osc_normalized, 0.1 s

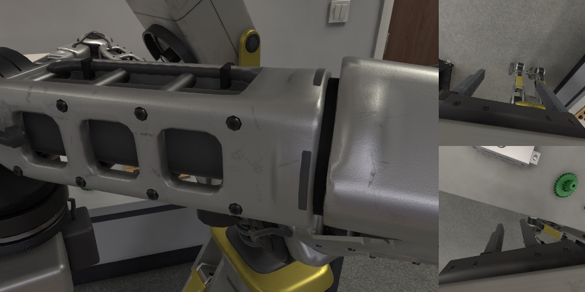R 356 -308 94, 0 -1 -100, -95 -31 0, 35. L 319 251 255, 0 0 -100, 0 -100 0, 110. Base. Camera 285 493 542, -40 -79 -46, -89 45 0

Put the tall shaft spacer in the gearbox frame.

[0.000, 0.000, 0.000, 0.000, 0.000, 0.000, 0.37, 0.000, 0.000, 0.000, 0.000, 0.000, 0.000, -1.00, -0.114, 0.002, -0.039]
